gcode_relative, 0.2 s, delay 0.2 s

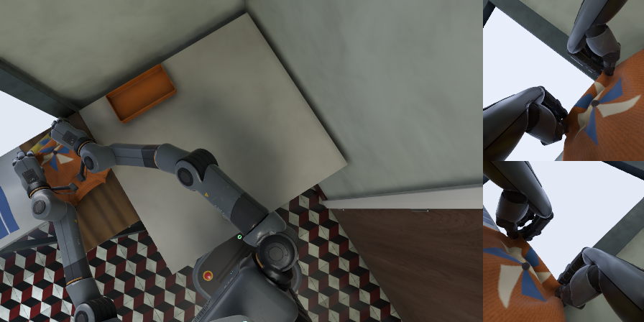R 850 -50 860, 60 -7 -79, 79 14 59, 0, tips 17 34 124, 24 50 125, 6 50 126, -13 47 121. L 862 87 859, 63 1 -78, -73 36 -58, 0, tips 14 -43 121, 24 -56 125, 6 -57 126, -13 -48 121. Base. Camera 222 -234 2049, 9 -10 -99, -77 -64 0

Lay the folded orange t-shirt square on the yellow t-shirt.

T1 G91 G1 X2.7 Y-0.1 Z-1.6 A0.0 B0.0 C0.0 S0.1
T2 G91 G1 X3.4 Y0.2 Z-1.9
